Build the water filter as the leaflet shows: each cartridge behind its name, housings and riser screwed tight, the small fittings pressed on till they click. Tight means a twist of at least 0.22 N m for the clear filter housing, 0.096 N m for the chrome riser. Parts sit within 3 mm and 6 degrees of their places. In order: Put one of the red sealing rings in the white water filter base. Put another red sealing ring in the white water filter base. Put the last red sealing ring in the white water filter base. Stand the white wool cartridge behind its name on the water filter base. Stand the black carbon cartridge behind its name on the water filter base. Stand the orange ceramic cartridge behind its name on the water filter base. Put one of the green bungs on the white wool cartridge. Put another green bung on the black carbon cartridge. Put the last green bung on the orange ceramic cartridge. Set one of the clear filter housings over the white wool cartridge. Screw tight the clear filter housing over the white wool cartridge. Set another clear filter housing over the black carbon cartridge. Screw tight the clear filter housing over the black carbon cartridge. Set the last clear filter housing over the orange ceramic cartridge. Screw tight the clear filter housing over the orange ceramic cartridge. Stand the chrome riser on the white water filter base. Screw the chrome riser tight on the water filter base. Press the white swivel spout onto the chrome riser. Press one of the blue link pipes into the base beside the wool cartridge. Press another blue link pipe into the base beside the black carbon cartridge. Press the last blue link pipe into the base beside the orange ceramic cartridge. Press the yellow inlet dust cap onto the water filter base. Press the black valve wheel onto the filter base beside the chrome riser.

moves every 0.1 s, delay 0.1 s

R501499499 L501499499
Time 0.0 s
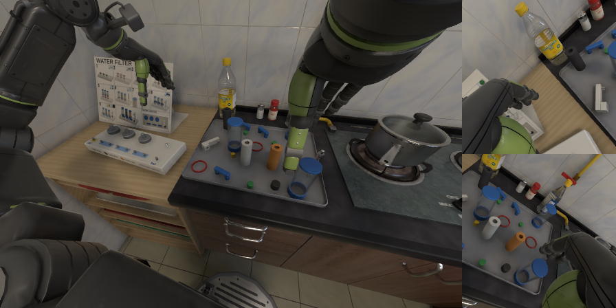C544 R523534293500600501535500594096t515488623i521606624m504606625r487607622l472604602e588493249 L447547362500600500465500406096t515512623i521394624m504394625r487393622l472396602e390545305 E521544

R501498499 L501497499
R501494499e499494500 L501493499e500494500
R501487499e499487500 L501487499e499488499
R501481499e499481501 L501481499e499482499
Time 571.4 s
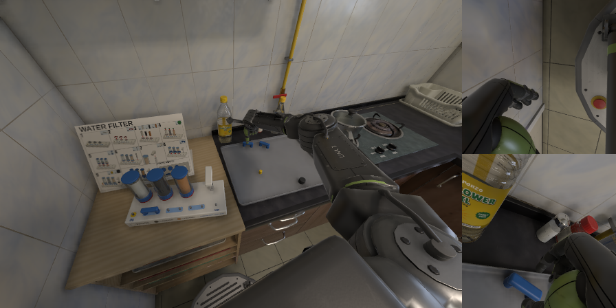C545 R525640419500600500517500598024t515520625i515574625m507544574r490540566l478539560e560566334 L439738204553561441570429489096t515512623i521394624m504394625r487393622l472396602e405620221 E475545

R500509501
R500513500501502500500
R500514499
R500511499
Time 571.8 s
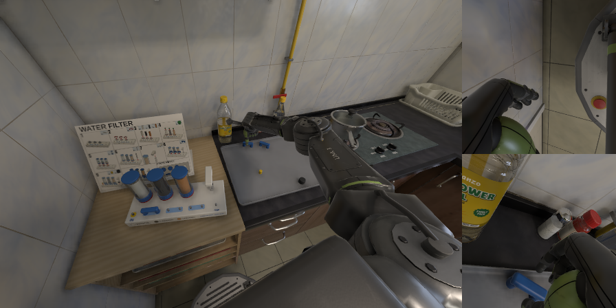C545 R525645419500600500523500597024t515520625i515574625m507544574r490540566l478539560e556570333 L439738204553561441570429489096t515512623i521394624m504394625r487393622l472396602e405620221 E475545

R500505499
hold
hold
hold
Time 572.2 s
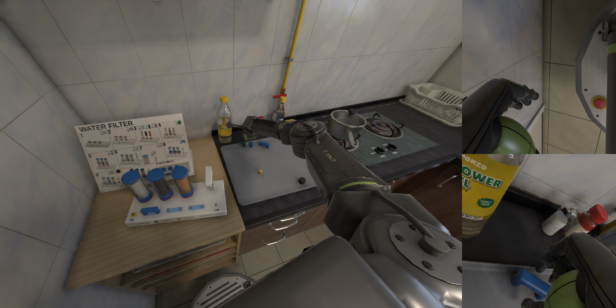C545 R525648420500600500523500597024t515520625i515574625m507544574r490540566l478539560e555571333 L439738204553561441570429489096t515512623i521394624m504394625r487393622l472396602e404620221 E475545

Rt500506500i499496500
hold
Rt500505500i500496500
Rt500505500i500495500
Rt500505500i500495500
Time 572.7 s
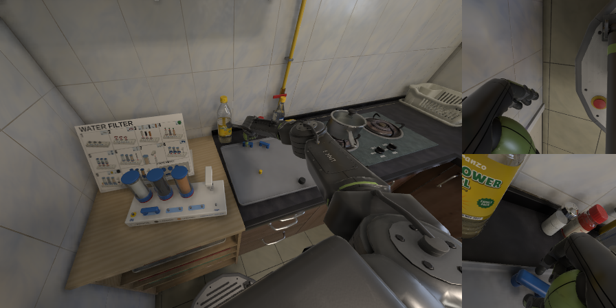C545 R525648420500600500523500597014t515527625i515569625m507544574r490540566l478539560e555571333 L439738204553561441570429489096t515512623i521394624m504394625r487393622l472396602e405620221 E475545

Rt500505500i500495500
Rt500504500i501495500
Rt500505500i501495500
Rt500505500i501495500
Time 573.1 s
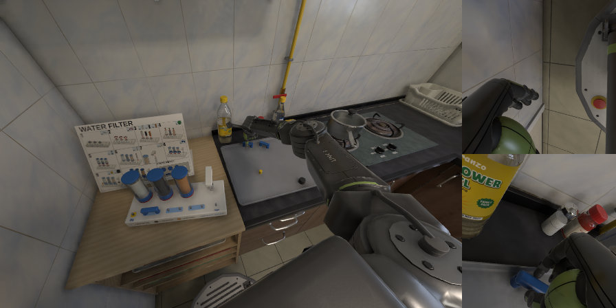C545 R525648420500600500523500597006t515532625i516563626m507544574r490540566l478539560e555571333 L439738204553561441570429489096t515512623i521394624m504394625r487393622l472396602e405620221 E475545

Rt500503499i500497499
Rt501510497i501491497m500500498r500500498l501500498
Rt501516494i502485494m500500497r500500497
R500493498t502517494i503484494m500500497r500500497l501500497
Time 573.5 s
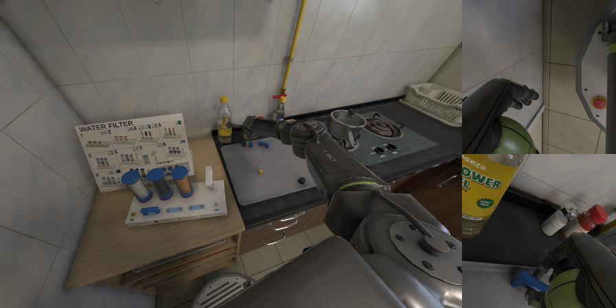C545 R525648420500600500523500597004t515534624i515562625m507544573r490540564l479539558e555571333 L439738204553561441570429489096t515512623i521394624m504394625r487393622l472396602e405620221 E475545

R499482497500499500500t502517494i503483494m500500497r500500497
R495473492m500500497r500500497l501500498
R488470483500498500500m500500497r500500497l500500498e516479501
R481469474m500500497r500500497l500500498e516476500
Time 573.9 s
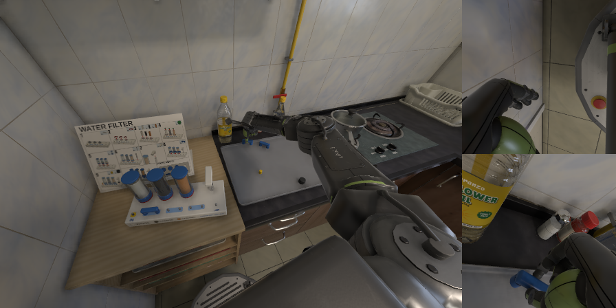C545 R523640417500600501522499598004t515534624i516562625m507544569r490540561l479539556e559567334 L439738204553561441570429489096t515512623i521394624m504394625r487393622l472396602e404620221 E475545

R476470467499498500500e513479500
R472471462499498500500m500500497r500501497l500501498e509481500
R470472461499498500500e506483499
R470474460499498500500m500500497l500501498e501484499
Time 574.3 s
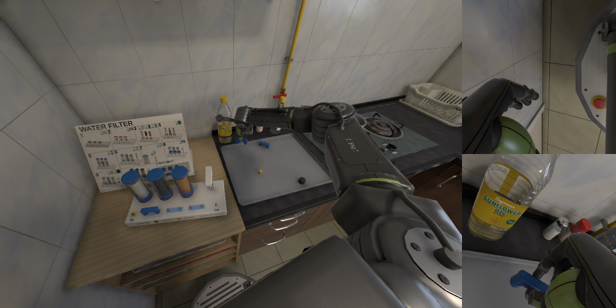C545 R511626402499600501518499598004t515534624i516562625m507544565r490541558l479540553e566556333 L439738204553561441570429489096t515512623i521394624m504394625r487393622l472396602e404620221 E475545

R470474460499498500500m500501498r499501499
R469474460499497500500
R468474459499497500500
R469474459499497500500m500500499r500502499l500501499
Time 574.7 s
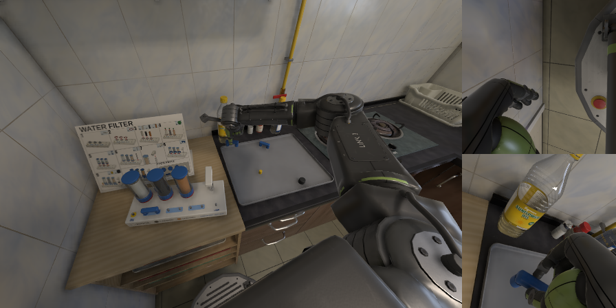C545 R498615385499600501515500599004t515534624i516562625m507545563r490541557l478541552e565551334 L439738204553561441570429489096t515512623i521394624m504394625r487393622l472396602e405620221 E475545

R469474460499497500500e484485502
R469474460500497499500e480484502
R469474460500497499500e479484501
R469474460499497500500
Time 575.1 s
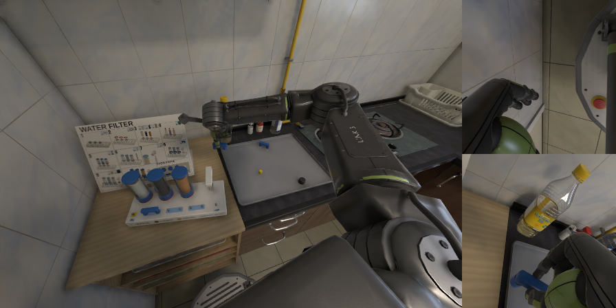C545 R485604368500600501510499599004t515534624i516562625m507545562r490543556l478542551e557544334 L439738205553561441570429489096t515512623i521394624m504394625r487393622l472396602e405620221 E475545

R470473460499497500500
R470473460499497500500
R470474460500496500500e469483497
R470476460500496500500
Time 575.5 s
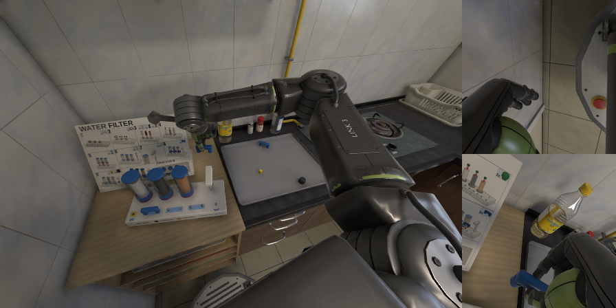C545 R471593351500600500505500600004t515534624i516562625m507545562r490543556l478542551e546538334 L439738205553561441570429489096t515512623i521394624m504394625r487393622l472396602e404620222 E475545

R469477459500497500500
R469483457499496500500
R468489457499496500500e461491490
R469501459500495500500e461496489
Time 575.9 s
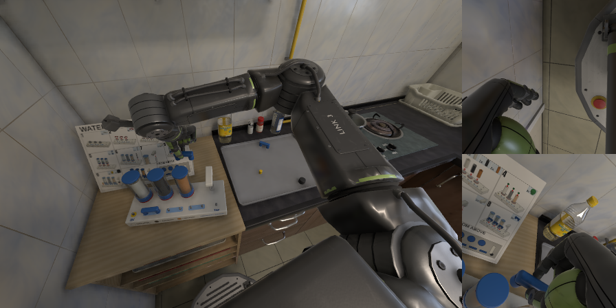C545 R458586334500600500499500600004t515534624i516562625m507545562r490543556l478542551e530533331 L439738205553561441570429489096t515512623i521394624m504394625r487393622l472396602e405620222 E475545

R473514462500495500500e463505490
R479529469500495500500e469515493
R484541478500496500500e476521496
R490549485500496501500 L501499500
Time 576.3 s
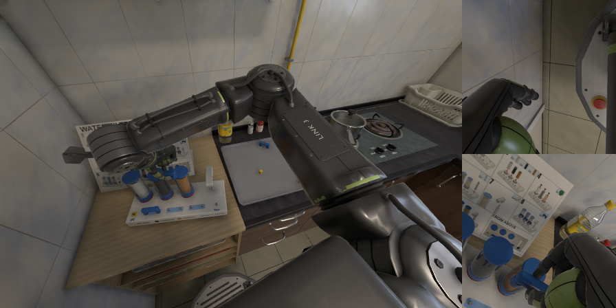C545 R447598321500600500493500600004t515534624i516562625m507545562r490543556l478542551e517538328 L439738205553561441570429489096t515512623i521394624m504394625r487393622l472396602e405620222 E475545

R495552490500497501500
R499553494
R501551498500499500500e493528499
R501545499e493523498
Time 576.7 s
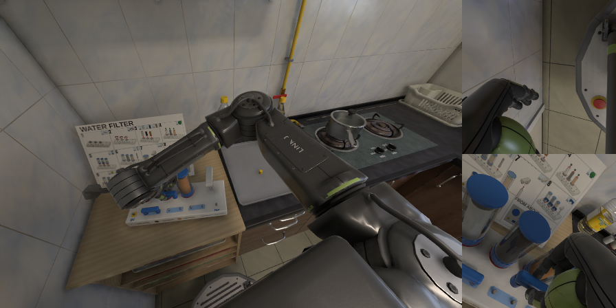C545 R445620318500600500490500599004t515534624i516562625m507545562r490543556l478542551e512551327 L439738205553561441570429489096t515512623i521394624m504394625r487393622l472396602e405620222 E475545

R501535499
R501522500
R502509500
hold
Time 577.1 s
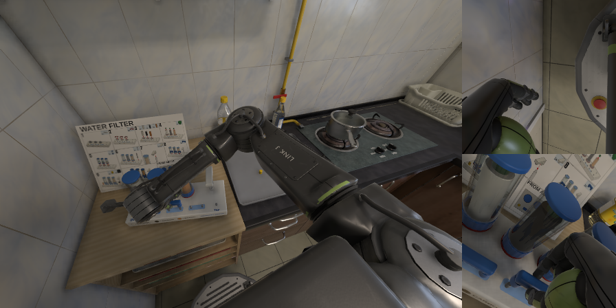C545 R445632318500600500490500599004t515534624i516562625m507545562r490543556l478542551e511557327 L439738205553561441570429489096t515512623i521394624m504394625r487393622l472396602e405620222 E475545

hold
R501499500
R500500499
R500502498
R500503498500501500500
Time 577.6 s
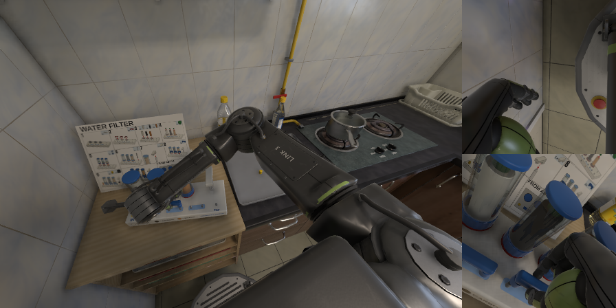C545 R445632318500600500490500599004t515534624i516562625m507545562r490543556l478542551e511558327 L439738205553561441570429489096t515512623i521394624m504394625r487393622l472396602e405620222 E475545

R500503499
R501504499
R501504499
R501504500
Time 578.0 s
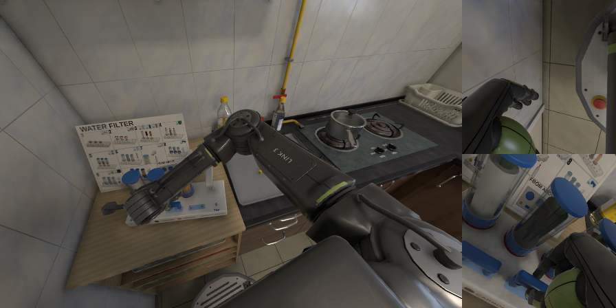C545 R445634317500600500491500600004t515534624i516562625m507545562r490543556l478542551e510559326 L439738205553561441570429489096t515512623i521394624m504394625r487393622l472396602e405620222 E475545

R501504500
R502504500
R502504500
R502504500
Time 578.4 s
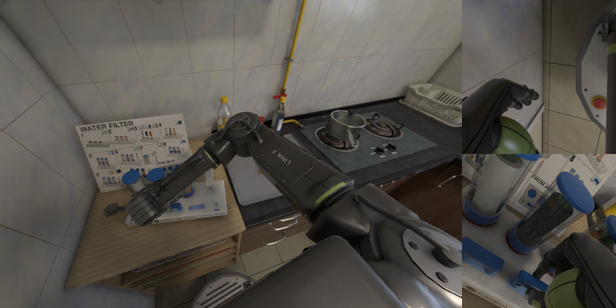C545 R445636318500600500491500600004t515534624i516562625m507545562r490543556l478542551e509560326 L439738205553561441570429489096t515512623i521394624m504394625r487393622l472396602e405620222 E475545

R501504499
R501503499
hold
R501499500
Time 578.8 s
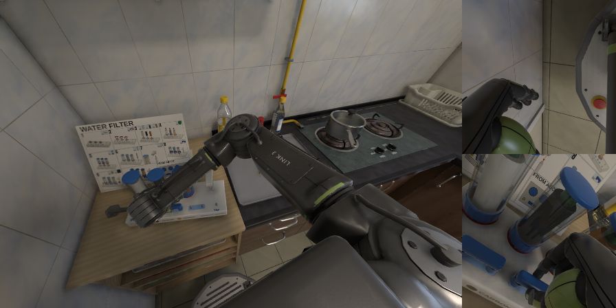C545 R445637318500600500491500600004t515534624i516562625m507545562r490543556l478542551e509562326 L439738205553561441570429489096t515512623i521394624m504394625r487393622l472396602e405620222 E475545

hold
hold
hold
hold
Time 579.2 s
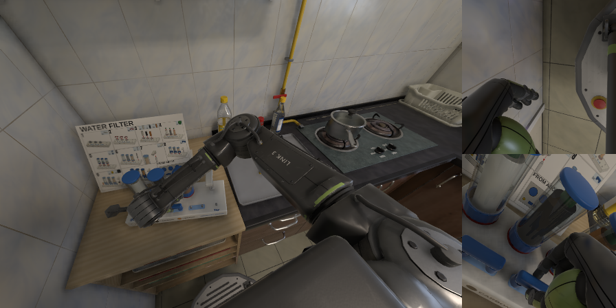C545 R445637318500600500491500600004t515534624i516561625m507545562r490543556l478542551e509561326 L439738205553561441570429489096t515512623i521394624m504394625r487393622l472396602e405620222 E475545

hold
Rt502519493i503481493
R501502500t504532485i506469485m499500501r500500501l501500501
R501505500t506542476i509460476
R501507499
R501509500i509460476r500500499
R502511500l500500499
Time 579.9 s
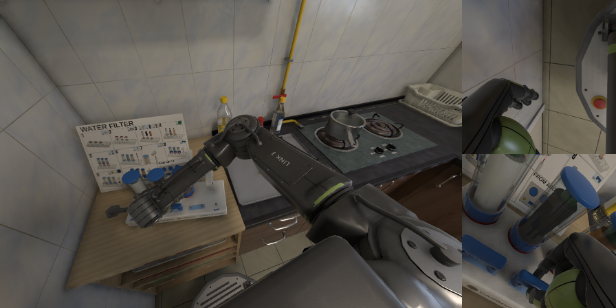C545 R444638318500600500491500600003t515536624i515562625m506545563r490543557l479542552e509562326 L439738205553561441570429489096t515512623i521394624m504394625r487393622l472396602e405620222 E475545

R502512500m500500499
R502512501
R501513501
hold
hold
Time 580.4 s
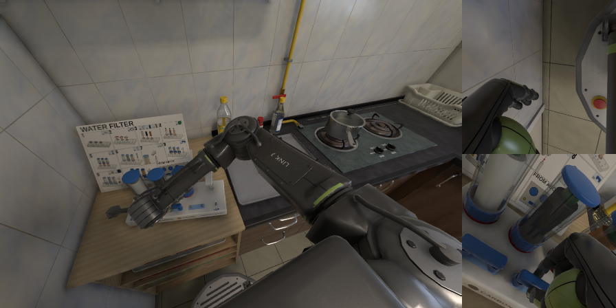C545 R444638318500600501491499600002t515536623i515562625m506545562r490543556l478542551e508563327 L438738206553561441570430489096t515512623i521394624m504394625r487393622l472396602e404621223 E475545

R501502502499500500500
hold
R501501502
R501498501
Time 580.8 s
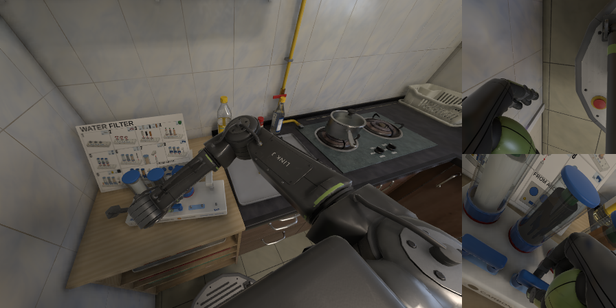C545 R444638318500600500491500600003t515536624i515562625m506545562r490543556l478542551e509562326 L439738205553561441570429489096t515512623i521394624m504394625r487393622l472396602e405620222 E475545

R501497501
R501496501
R501496501500500500500
hold
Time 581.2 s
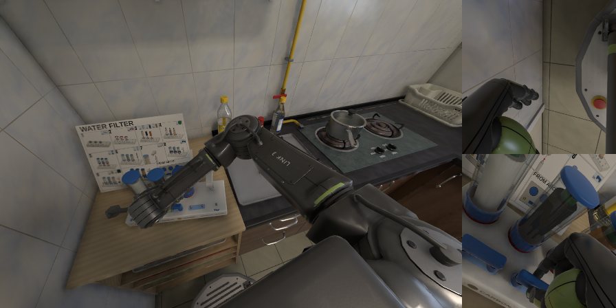C545 R445637317500600500491500600003t515536624i515562625m506545562r490543556l478542551e510562326 L439738205553561441570429489096t515512623i521394624m504394625r487393622l472396602e405620222 E475545

hold
R502499499
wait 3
R501498500t503526488i505473488
R501497501t501505499i501495499
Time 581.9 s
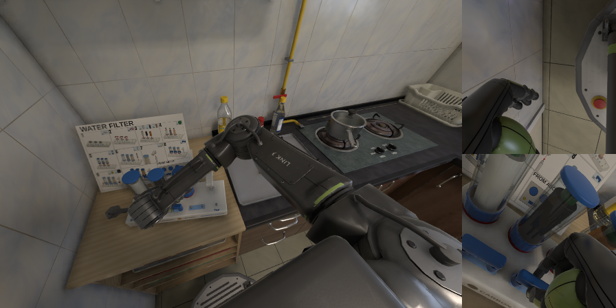C545 R445637317500600500491500600003t515536624i515562625m506545562r490543556l478542551e510562326 L439738205553561441570429489096t515512623i521394624m504394625r487393622l472396602e405620222 E475545

R501496501t500499500i500502500
Rt500497500i500504500
Rt500491499i500508500m500500502r500499501l500499501
R501498500t500485499i499512500m500497504r500497503
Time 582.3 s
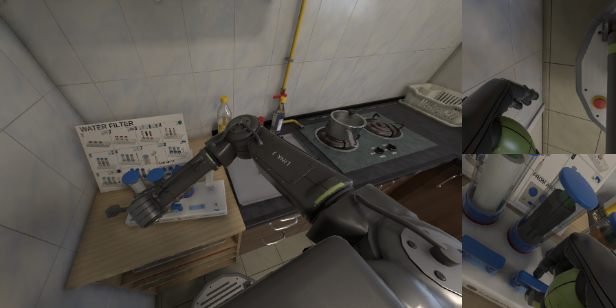C545 R445637318500600500491500600009t515532624i516565625m506545562r490543556l478542551e510562326 L439738205553561441570429489096t515512623i521394624m504394625r487393622l472396602e405620222 E475545

Rt500488500i499506500m500499506r500498506l500499504
Rt500495500m500500506
Rt500500501m500500506r500500503l501499506
Rm500500505r500500502l501499504
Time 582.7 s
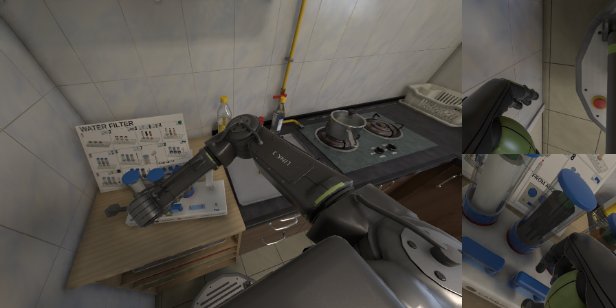C545 R445637318500600500491500600024t515519624i515573625m506543569r490540562l478540555e510562326 L439738205553561441570429489096t515512623i521394624m504394625r487393622l472396602e405620222 E475545

Rm500500502r500500502l501499504
Rm500501502r500500502l500500502
R501494499r500500502l500500501
R501482499r500500502
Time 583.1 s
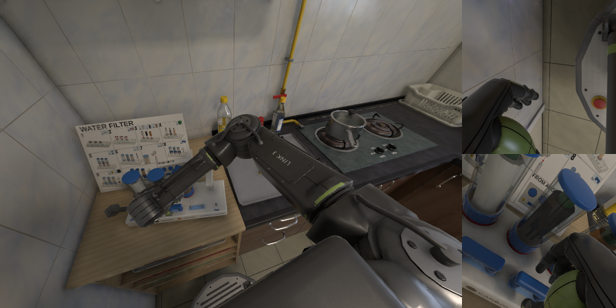C545 R445636318500600500491500600023t515520625i515573625m506543573r490540564l479539559e510562326 L439738205553561441570429489096t515512623i521394624m504394625r487393622l472396602e405620222 E475545

R501469500
R501457500e504475504
R502449500500501500500e504470502
R502445500500502499500e503468500
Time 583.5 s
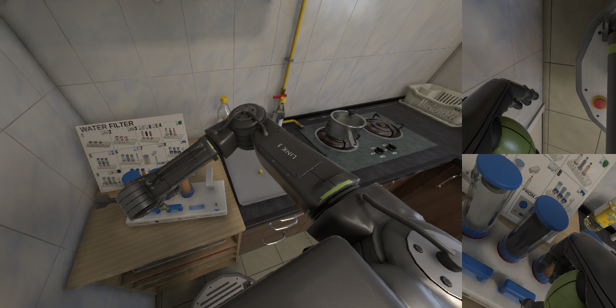C545 R445622318500600500491500600024t515520625i515573625m506544574r490540566l479539559e511556327 L439739205553561441570429489096t515512623i521394624m504394625r487393622l472396602e405621222 E475545

R504445501500503498500e504469499
R507445505501504498500e506471499
R512448511502505498500e510466498
R518453518502507497500e515460497
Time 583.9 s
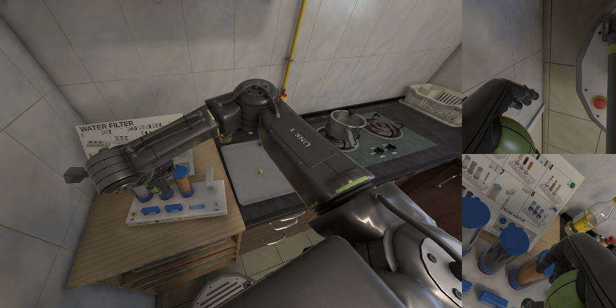C545 R448596320502600502496498600024t515520625i515573625m506544574r490540566l479539559e515538327 L439738205553561441570429489096t515512623i521394624m504394625r487393622l472396602e405620222 E475545

R525462524502508497500e521463498
R532474530502509497500e527469500
R537488535502509496500e530483504
R539500537502508496500e531497508
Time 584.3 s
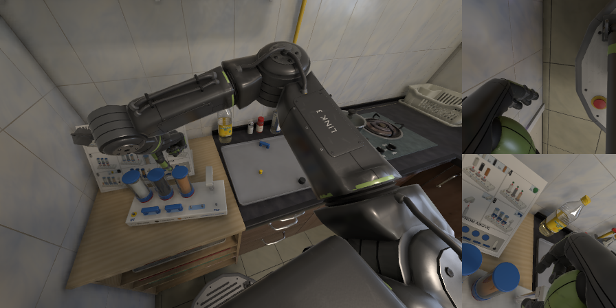C545 R458585331507600504507496600024t515520625i515573625m506544574r490540566l479539559e523526327 L439738205553561441570429489096t515512623i521394624m504394625r487393622l472396602e405620222 E475545

R539510537502507497500e530506510
R537516536502506497500e529509510
R537519535501506497500e528511509
R537522535501506497500e526512507
